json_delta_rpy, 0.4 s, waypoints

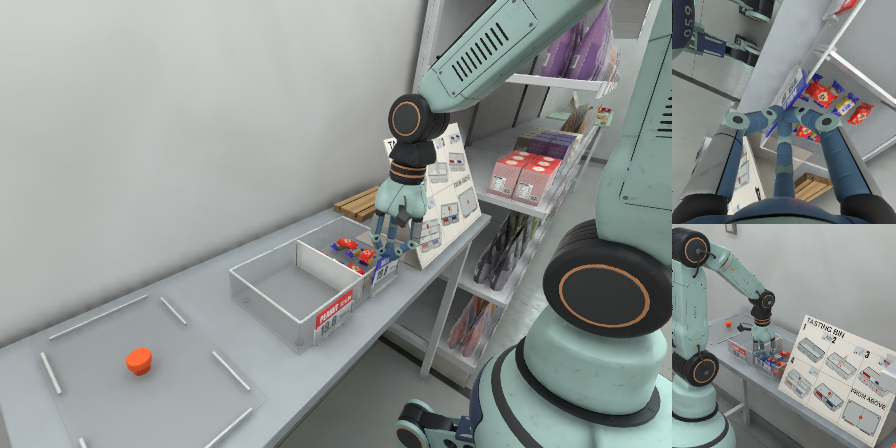R 259 -46 87, 2 2 -100, 99 -15 2, 0, tips 0 -9 146, 5 5 145, -6 4 146. Base. Camera 104 464 413, 42 -78 -47, -85 -52 8

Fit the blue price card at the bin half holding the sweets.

{"arm": {"position": {"x": -2.5, "y": 5.1, "z": 11.0}, "rotation": {"roll": -5.0, "pitch": -0.4, "yaw": 0.0}, "grip": 0.03, "thumb": {"thumb_x": -1.0, "thumb_y": 15.7, "thumb_z": -9.7}, "index": {"index_x": -16.3, "index_y": -11.4, "index_z": -11.8}, "middle": {"middle_x": 14.8, "middle_y": -11.1, "middle_z": -10.8}}, "base": {"forward": 0.0, "left": 0.1, "turn_left": 0.0}}
